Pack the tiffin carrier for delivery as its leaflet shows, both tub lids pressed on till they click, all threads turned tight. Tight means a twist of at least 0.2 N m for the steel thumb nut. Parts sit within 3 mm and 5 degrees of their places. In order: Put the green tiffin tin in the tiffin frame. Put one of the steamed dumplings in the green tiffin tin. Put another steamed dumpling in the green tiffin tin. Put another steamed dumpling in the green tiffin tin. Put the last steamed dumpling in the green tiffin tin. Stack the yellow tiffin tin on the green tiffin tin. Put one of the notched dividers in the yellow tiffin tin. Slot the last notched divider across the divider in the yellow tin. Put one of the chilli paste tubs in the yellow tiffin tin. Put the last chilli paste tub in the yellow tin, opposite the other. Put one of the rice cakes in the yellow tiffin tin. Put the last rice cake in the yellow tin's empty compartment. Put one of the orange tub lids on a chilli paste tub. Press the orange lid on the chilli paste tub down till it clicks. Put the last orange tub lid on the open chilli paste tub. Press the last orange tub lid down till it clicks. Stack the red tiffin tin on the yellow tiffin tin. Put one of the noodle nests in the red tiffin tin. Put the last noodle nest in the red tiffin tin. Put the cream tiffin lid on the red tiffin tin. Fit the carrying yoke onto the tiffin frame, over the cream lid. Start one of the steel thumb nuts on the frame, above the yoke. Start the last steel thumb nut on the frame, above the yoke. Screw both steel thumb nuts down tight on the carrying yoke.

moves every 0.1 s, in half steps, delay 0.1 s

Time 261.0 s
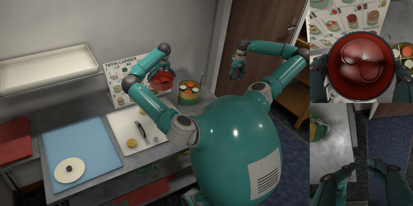C540 R625717562500600500592500539022t500480645i512519647m488519647e689659523 L509710559496596526598499519126t500582641i512420642m488419642e471668479

L552462596503538499500
L573484584504540501500
L590504569506544502500
L594522553506542502500
L587532543506538500500
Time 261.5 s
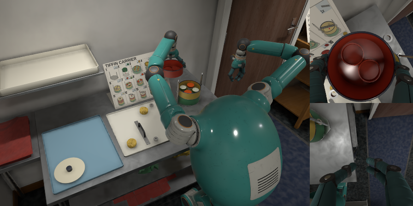C540 R626717562500600500592500539022t500480645i512519647m488519647e689659523 L528706581507596527598498480126t500582641i512420642m488419642e498666495

L565532531506528500500
L540524524506520502500
L518512515
hold
L500498500
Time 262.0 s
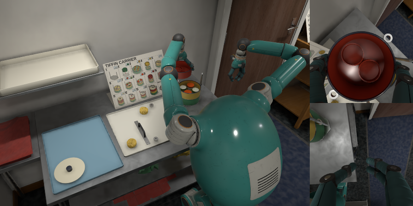C540 R626717562500600500592500539022t500480645i512519647m488519647e689659523 L541712588512595528592500461126t500582641i512420642m488419642e516669499

hold
hold
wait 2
L522498480
L541500461498502499500
L542502451
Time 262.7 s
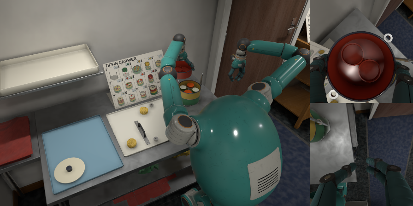C540 R626717562500600500592500539022t500480645i512519647m488519647e689659523 L543712586512595529592500461126t500582641i512420642m488419642e513669499

L537502447
L533504446
L528504448
L522506455t500473509i500517507m500525509
L517508462
